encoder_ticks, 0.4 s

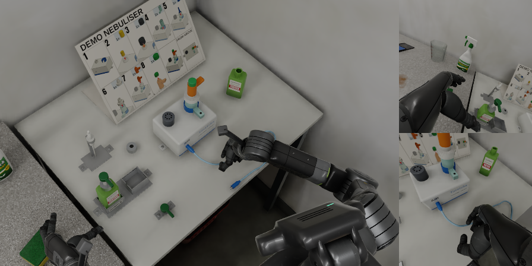R joints 18 37 -28 118 26 -91 96, 427 -198 64, 7 50 -86, 64 -69 -35, 14, tips 17 26 106, 17 68 108, 6 43 74, -10 40 66, -22 39 59. L joints 0 29 11 136 31 -71 76, 439 261 232, 53 -63 -57, -77 -64 0, 96, tips 15 12 123, 21 -106 124, 4 -106 125, -13 -107 122, -28 -104 102. Torso joints 398. Base. Camera -30 298 1322, 39 -34 -85, -60 -80 5
2251,2464,1728,3387,2348,1012,3142,14,17,26,106,17,68,108,6,43,74,-10,40,66,-22,39,59,2046,2383,2168,3594,2395,1237,2916,96,15,12,123,21,-106,124,4,-106,125,-13,-107,122,-28,-104,102,398,0,0,2048

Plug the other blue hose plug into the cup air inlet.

2135,2628,1734,3473,2389,1261,2941,14,16,27,106,17,68,108,6,43,74,-10,40,65,-21,39,59,2047,2384,2168,3595,2395,1236,2917,96,15,12,123,21,-106,124,4,-106,125,-13,-107,122,-28,-104,102,397,0,0,2048
